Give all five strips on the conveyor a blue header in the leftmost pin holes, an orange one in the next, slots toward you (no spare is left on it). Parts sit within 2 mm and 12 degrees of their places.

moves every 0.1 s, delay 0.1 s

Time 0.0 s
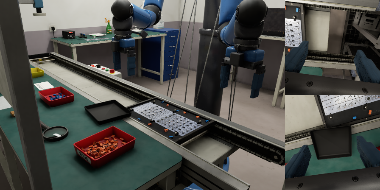C521 R483564473500600500559500419094e511514547 L576564418500600500559500419094e590529493

hold
R500500503500499500500 L496500504500498500500
R500500507500496500460 L488500509499495501460
R500500513500492501460 L476499519499489502460
R500499520499488501460 L464499529499483503460
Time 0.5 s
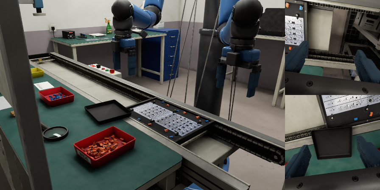C521 R483564476499600500564500423094e512515550 L570564422499600499566500425083e590529497

R500499528499483501500 L457499535498480504460
R500500534500479501460 L453500538498478504460
R500500538500477502460 L451500539499477504466
R500500539500476502463 L451500538500477505500
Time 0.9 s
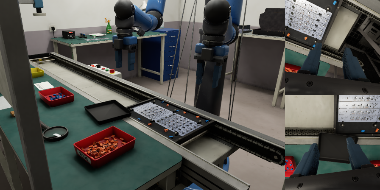C521 R483564488498600498581501442054e514520559 L553564436495600495584502446037e591530505

R501500539501476502500 L452500538501478504500
R501500538501476502500 L451500538502477503500
R500501539501476502500 L451500538502477502500
R500501539501475502500 L450500538503477501500
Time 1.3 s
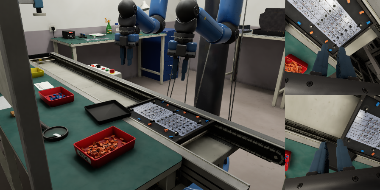C521 R483564507495600497598504479020e520528577 L529564454493600494598506482021e591530507

R500500539501475502500 L450499538503478501500
R500500539501476503500 L451499538503478501500
R500500538501476503500 L451500538503477501500
R500500537501476502500 L450500538503477500500
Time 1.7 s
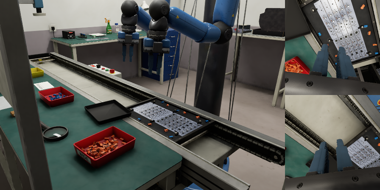C521 R483564522493600496599508512020e525530588 L510564469494600495599507512021e584529504

R500500534502479502500 L451499538503478500500
R500500529502482502500 L453499536503479501500
R500500521501487502500 L462499529502482501500
R500500513501492501500 L474499520501488500500
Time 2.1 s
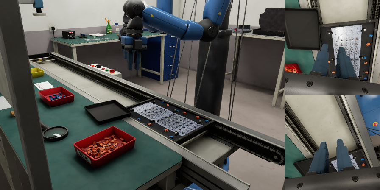C521 R483564536491600495591510541020e532530599 L490564485495600497590506543021e570527503

R501500507501495501500 L485500511501493500500
hold
R501500500500500500500 L499499500
hold
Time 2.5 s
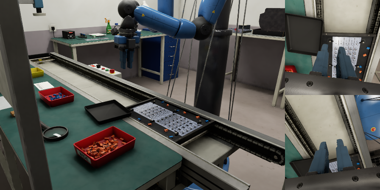C521 R483564539490599495588511547020e535530602 L484564489496600497586505551021e563525504

hold
B500504505
B499514518
B498528534
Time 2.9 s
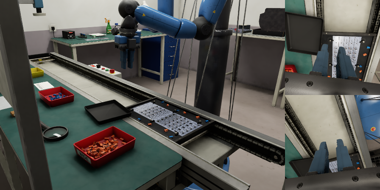C521 R485564536491599495587511548020e535530599 L486564486496600497585505553021e566525502

B497539548
B497546555
B497546556
B497541550
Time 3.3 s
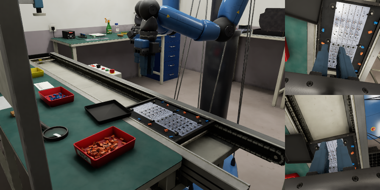C521 R504564506491599494578511562020e543530578 L514564457496600497575505566021e588525486

B497531539
B498518523
hold
hold
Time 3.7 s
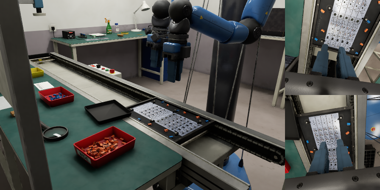C521 R516564493491599493573511568020e548530568 L530564445496600497570505572021e601525480

hold
hold
hold
hold
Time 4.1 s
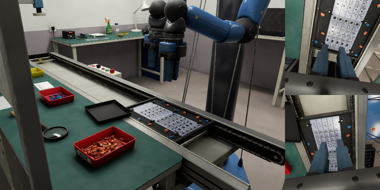C521 R513564495492599493573510567020e547530569 L527564447497600496570505571021e600525481

hold
hold
hold
R498500501
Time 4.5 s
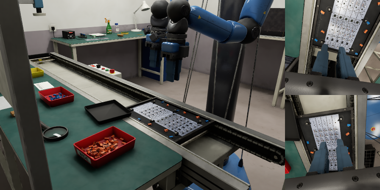C521 R515564494492599493573511567020e548530569 L528564446496600496570505572021e601525481

R500501500 L500501500
R501506499e500506500 L501506499e500506500
R501513499e500514500 L501513499e500514500
R501520500e500519500 L501520500e500520500
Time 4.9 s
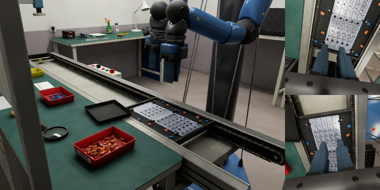C521 R514566494492599493573511567020e547531569 L528566446496600496570505571021e600526481

R500525500e501521502 L500525500e501521500
R499524501e501521501 L499525501e501521500
R499522501e500521501 L500522501e500521500
R500519500e500521500 L500519500e500521500
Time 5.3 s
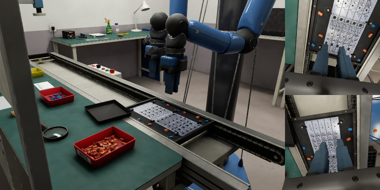C521 R514577494492599493573511567020e548539569 L528577447496600496570505571021e601535481

R501520500e500521500 L501520500e500521500
R501520500e500521500 L500519500e500520500
R500520500e500520500 L500520500e500520500
R500517500e500520499 L500518500e500520500
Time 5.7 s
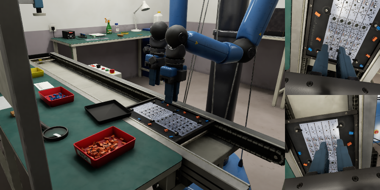C521 R514586494492599493573511567020e548549569 L528585446496600496570505572021e601544481

R500512500e499519498 L500512500e499518499
hold
hold
hold
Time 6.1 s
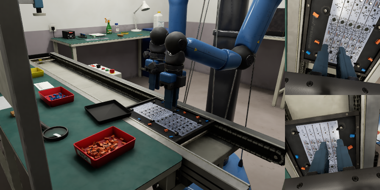C521 R514590494492599493573511567020e547556569 L528590446496600496570505571021e600551481

hold
hold
R498501495500507499500 L503502503503501502500
R495503488500515498500 L506503507506502504500
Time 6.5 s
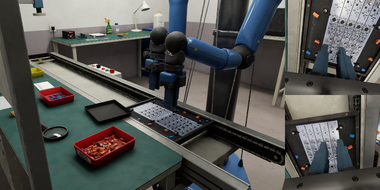C521 R514590494492599493574510566020e547555569 L528590447496600497570505571021e600551481

R491504479499527497500 L510504511511503508500
R488506471499537496500 L514505516515504511500
R487507466499544496500 L516506518517504512500
R486507463499547496500 L515506517516504512500
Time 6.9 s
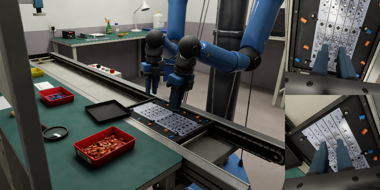C521 R510592484495600495596506527020e544556559 L533592452483597515573502568021e608553482

R485507463500548496500 L511504513512503509500
R485508464500548497500 L507503509508502506500
R485508465500546497500
R487509468501542497500
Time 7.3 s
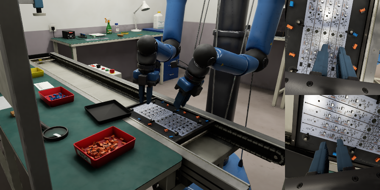C521 R503596467498600499590501456020e536553542 L537593457472591532576500566021e616555485

R490511476501532498500
R494513485500521500500
R498514493499510500500
R500514498
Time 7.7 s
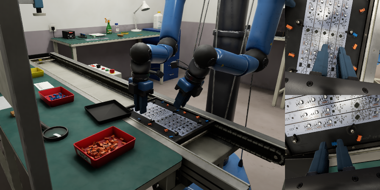C521 R499601458500600500564500423020e531550531 L537593457472591532576500566021e617555485

R500511501500500500500
R500507501
R500503500
R500501500
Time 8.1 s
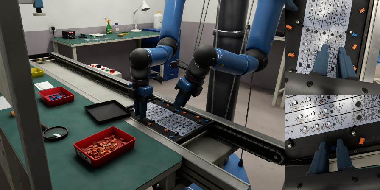C521 R499605458500600500563500422020e531550531 L537593457472591532576500566021e617555485

hold
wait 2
R501501499500501500500
R501502499500502500500
R501503499500502500500
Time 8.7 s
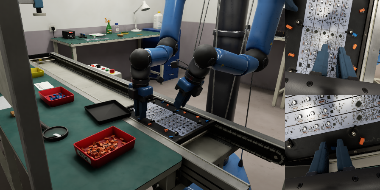C521 R500606458500600500563500422020e531550531 L537593457472591532576500566021e617555485

R501504500
R501504500500501500500
R500503500500501500480
hold
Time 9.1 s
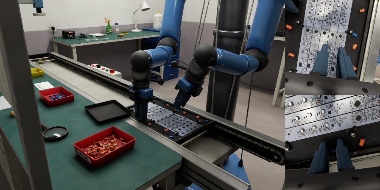C521 R500607458500600500561500421020e531550531 L537593457472591532576500566021e617555485

hold
hold
hold
R500499500
R500497500
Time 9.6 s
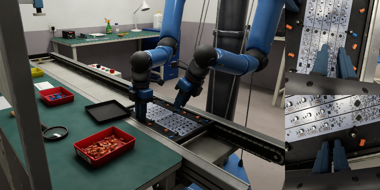C521 R500608458500600500561500420011e531549531 L537593457472591532576500566021e617555485

R500493500
R501489501
R502484501499501500500
R503481502498504498500
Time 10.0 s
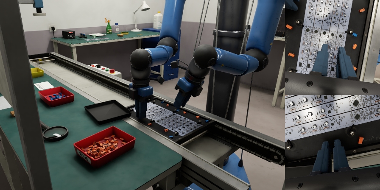C521 R500605458500600500561500420011e531550531 L537593457472591532576500566021e617555485

R507482505496512495500
R512486509492521491500
R518492514490530485500
R522496517489536480500 L500500502501500501500
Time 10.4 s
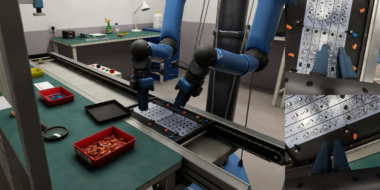C521 R503598460507599492545490411011e533551536 L537593457472591532576500566021e617555485

R524498518490538477500 L498501507503500502500
R525498518492538474500 L495504512505500504500
R525498517494537471500 L490508521508500508500
R525498517496535469500 L487510528511500510500
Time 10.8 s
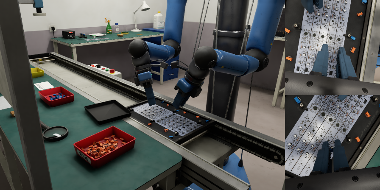C521 R513596468528590468484471405011e539555553 L536594460469588536576500565021e618555486

R524498516498531468500 L487508529511500509500
R521499515499527470500 L487505524508500507500
R515499511500519477500 L491503516504500504500
R510499507501511484500 L495501508
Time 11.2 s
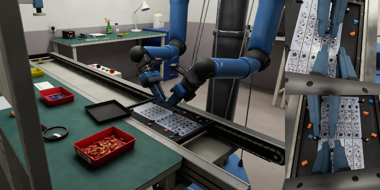C521 R523595475546571446432489427011e549556566 L530598472459578548576500565021e620555488

R505500503501505492500 L498501503
hold
hold
L500499500
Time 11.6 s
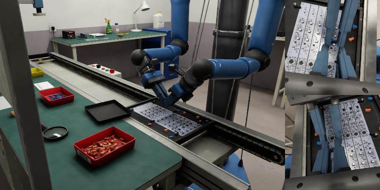C521 R526595476550564442424500435011e551555569 L529598474458577548576500565021e621555489

hold
L499500501
hold
L498501502
L497501502501500500500
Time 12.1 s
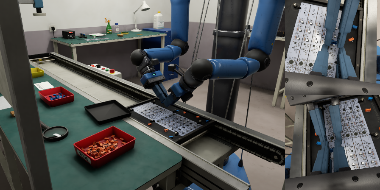C521 R526595476550564442424500435011e551555569 L528598474458577548576500565021e621555489

L497501502
L498500502500500500480
hold
hold
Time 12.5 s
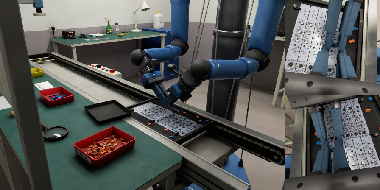C521 R526595476550564442424500435011e551555569 L527599475458576549576500565021e620555488

L500500500
R500500500500500500510
R500500500500500500505
hold
hold
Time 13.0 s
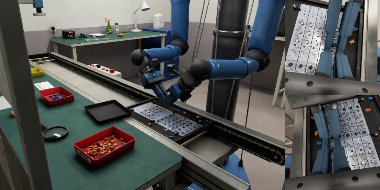C521 R526595476550564442424500435015e551555569 L527599475458576549576500565011e620555488

hold
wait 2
R500499501 L502500498499502501500
R499498502 L503500496497504502500
R498498503499498503500 L503500493492512506500
